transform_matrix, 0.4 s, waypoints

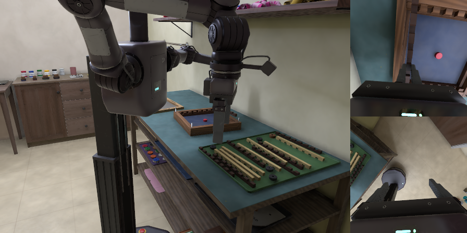R 433 -358 390, 0 0 -100, 0 -100 0, 110. L 284 732 116, 2 -3 -100, -79 -61 0, 12. Base. Camera 495 -901 608, -29 90 -34, 95 31 0
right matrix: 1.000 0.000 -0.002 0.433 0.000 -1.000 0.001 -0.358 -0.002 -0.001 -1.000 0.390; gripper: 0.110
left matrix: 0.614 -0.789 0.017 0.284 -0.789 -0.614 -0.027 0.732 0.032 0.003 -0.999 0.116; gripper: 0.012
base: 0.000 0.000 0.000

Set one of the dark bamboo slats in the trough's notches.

right matrix: 1.000 0.000 -0.003 0.433 0.000 -1.000 0.001 -0.357 -0.003 -0.001 -1.000 0.390
left matrix: 0.577 -0.816 0.022 0.268 -0.816 -0.577 -0.029 0.750 0.036 -0.001 -0.999 0.093; gripper: 0.000
